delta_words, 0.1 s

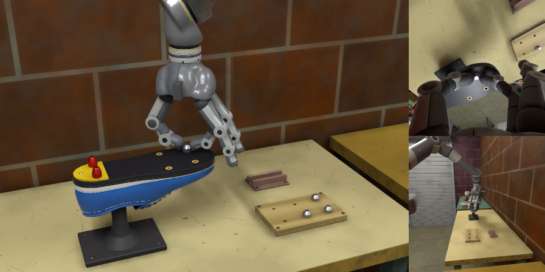R -38 448 956, 0 100 0, 98 0 -21, 11, tips 0 -19 159, 30 98 175, 0 16 161, -30 95 176. Base. Camera 626, 0 41 91, 100 1 0

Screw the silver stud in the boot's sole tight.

R away 1 ccw 26 open 4t500498500i500508495m500503500r500508495 B500500500
